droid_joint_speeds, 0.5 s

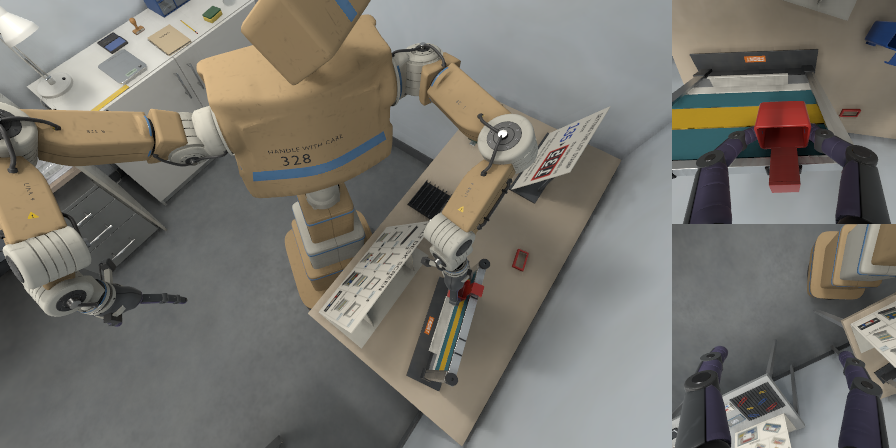R joints -16 132 7 107 -64 35 34, 317 -489 447, 0 0 -100, 0 100 0, 126, tips 0 -74 146, 0 74 147. L joints 102 11 -125 84 -70 -5 119, 485 252 277, 25 28 -93, -73 68 1, 49, tips 0 32 145, 0 -33 146. Torso joints 650. Base. Camera 573 -91 1149, -41 9 -91, 32 94 -5

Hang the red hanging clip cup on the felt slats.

[0.00, 0.00, 0.00, 0.00, 0.00, 0.00, 0.00, 0.00, 0.000, 0.000, 0.000, 0.000, 0.000, 0.000, -0.04, 0.01, -0.01, -0.03, 0.03, -0.03, -0.03, 0.73, 0.000, 0.000, 0.000, 0.000, 0.000, 0.000, 0.000, 0.000, 0.000, 0.000]
